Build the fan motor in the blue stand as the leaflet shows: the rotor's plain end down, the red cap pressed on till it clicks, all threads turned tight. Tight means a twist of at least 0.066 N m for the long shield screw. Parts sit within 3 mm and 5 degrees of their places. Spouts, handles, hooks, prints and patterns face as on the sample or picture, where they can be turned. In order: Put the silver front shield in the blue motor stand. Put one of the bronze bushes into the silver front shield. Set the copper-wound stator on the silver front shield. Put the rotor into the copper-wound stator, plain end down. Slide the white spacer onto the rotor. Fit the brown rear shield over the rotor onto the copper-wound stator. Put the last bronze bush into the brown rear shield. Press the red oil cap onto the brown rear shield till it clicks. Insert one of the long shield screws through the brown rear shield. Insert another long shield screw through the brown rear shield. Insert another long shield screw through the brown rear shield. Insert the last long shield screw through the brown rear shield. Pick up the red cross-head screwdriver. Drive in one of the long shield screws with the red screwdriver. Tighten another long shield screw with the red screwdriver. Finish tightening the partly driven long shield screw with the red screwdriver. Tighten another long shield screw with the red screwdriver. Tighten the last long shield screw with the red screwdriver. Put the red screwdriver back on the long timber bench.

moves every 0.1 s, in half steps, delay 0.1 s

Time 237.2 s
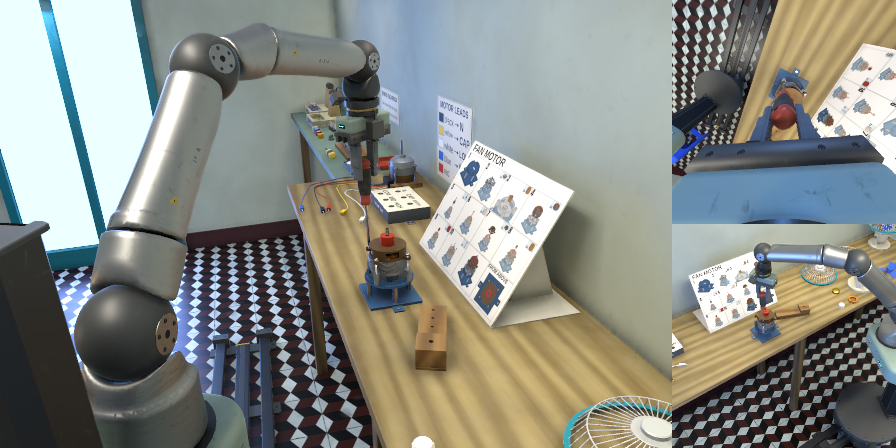C522 R510589522500600500588500548031e450523455

R502502501500598500500
R500496500500546500500
R498490499500486500500
R498490499500436500500
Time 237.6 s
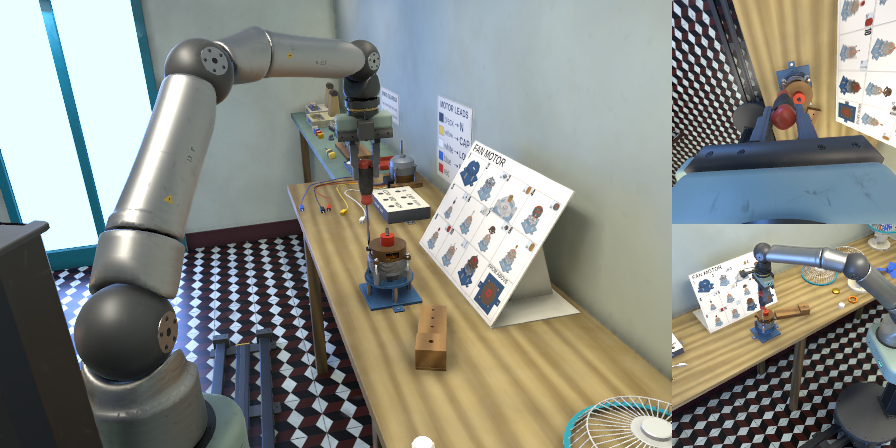C522 R510588522500600500599500515031e449524456

R498494499500404500500
R501498498500392500500
R499498498500392500500
R498498499500392500500
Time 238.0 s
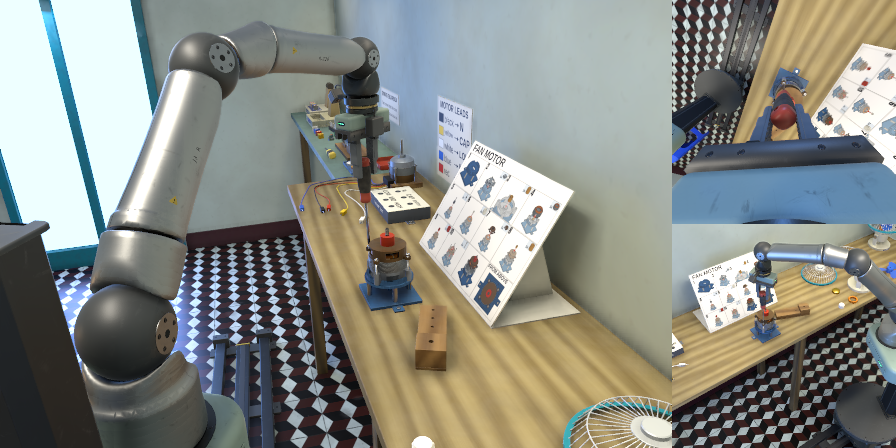C522 R510588522500600500561500579031e452522452

R500498500500390500500
R501498498500390500500
R499498498500392500500
R499498498500390500500
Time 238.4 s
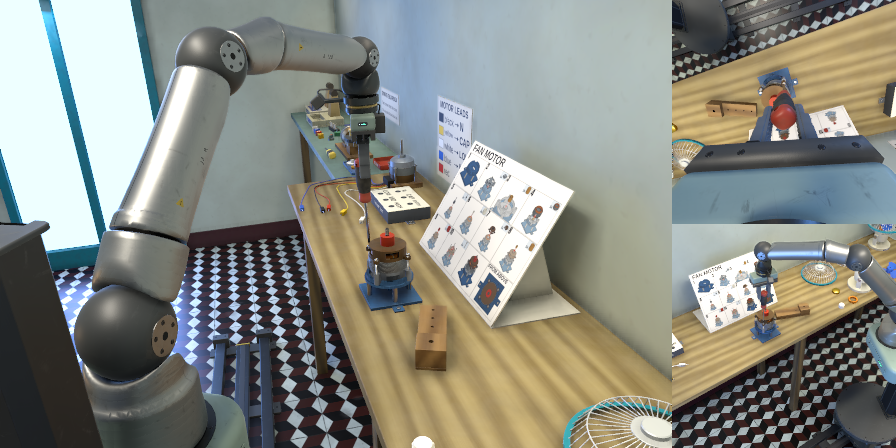C522 R510587521500600500482500598031e456520449

R501500498500390500500
R502498499500392500500
R501498498500390500500
R502498499500390500500
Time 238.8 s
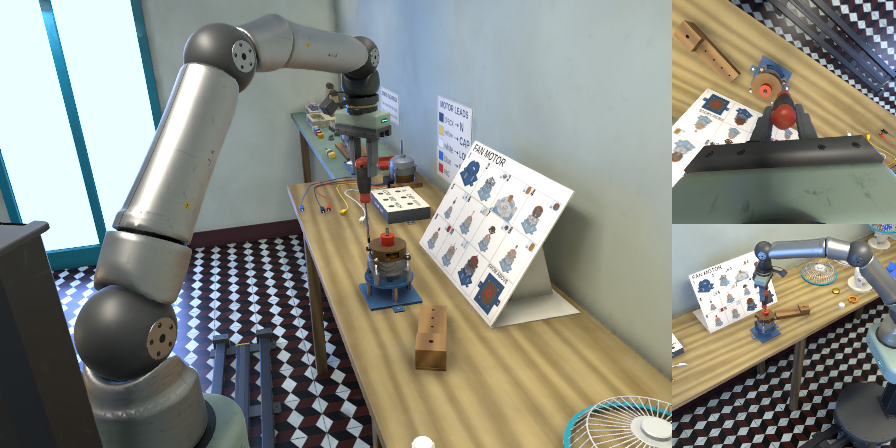C522 R510587521500600500415500553031e460519446

R502498499500390500500
R502498499500390500500
R502498501500392500500
R502498501500392500500
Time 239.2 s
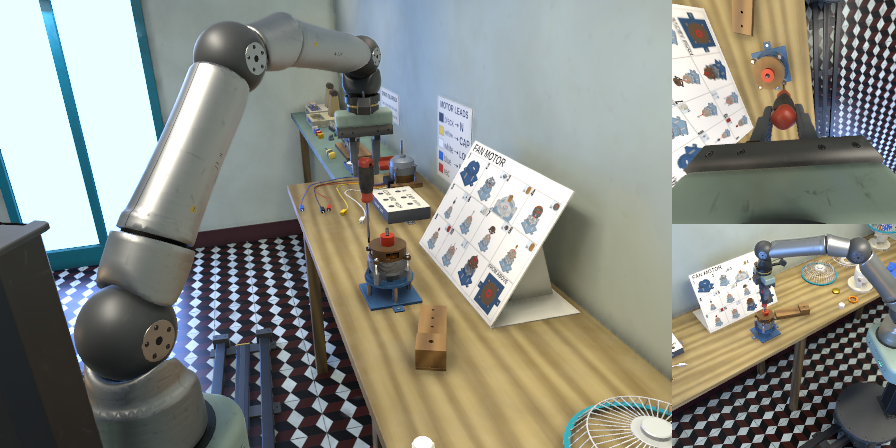C522 R511587521500600500404500472031e464519444

R502500501500390500500
R502498501500390500500
R501498502500390500500
R499500502500390500500
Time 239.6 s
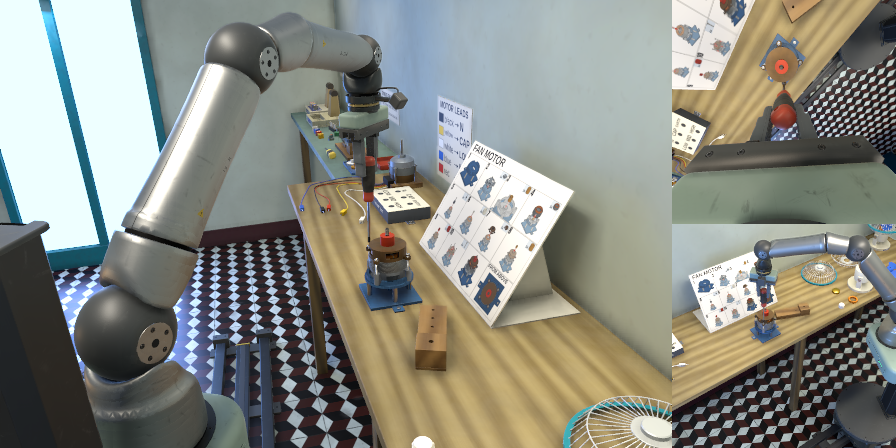C522 R511587521500600500457500410031e468520442

R500500500502398501500
R500500500502438501500
R500500500500478500500
hold
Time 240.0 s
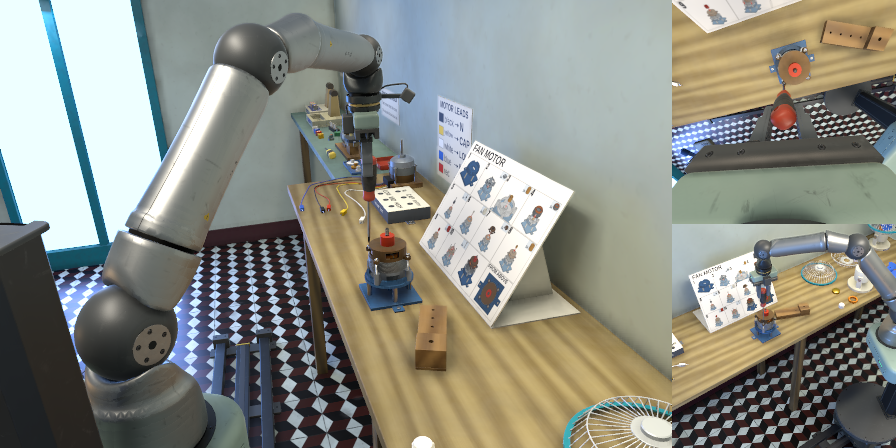C522 R511587521500600500504500400031e470520441

hold
R502502501
R504506499
R504506499
hold
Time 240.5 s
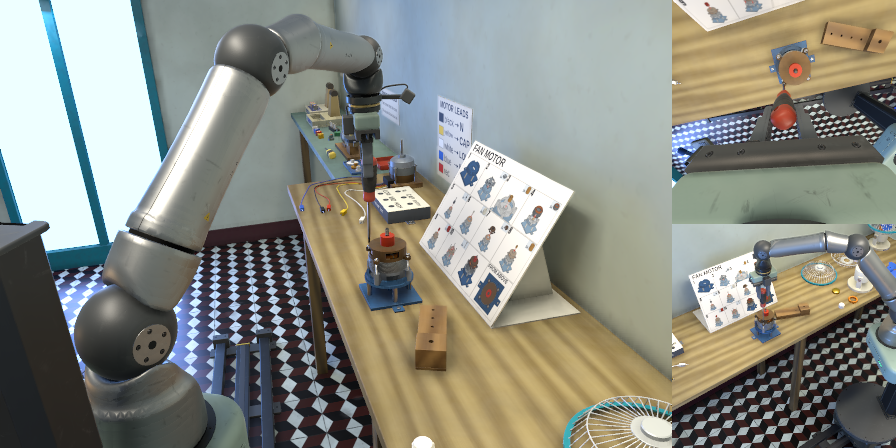C522 R512588521500600500504500400031e471521441

hold
hold
R500504500500502500500
R500510500500510500500
R498508499500548500500
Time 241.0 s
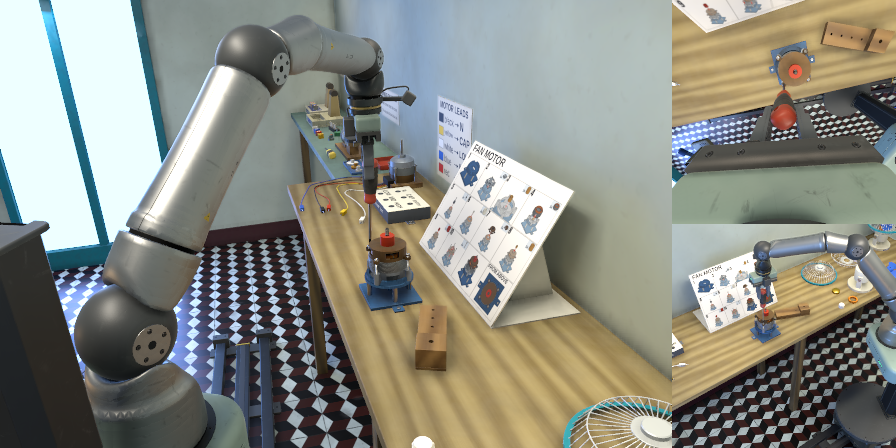C522 R512588521500600500501500400031e471521441

R497506497500590500500
R497506497500608500500
R498506499499610502500
R498506499499610502500
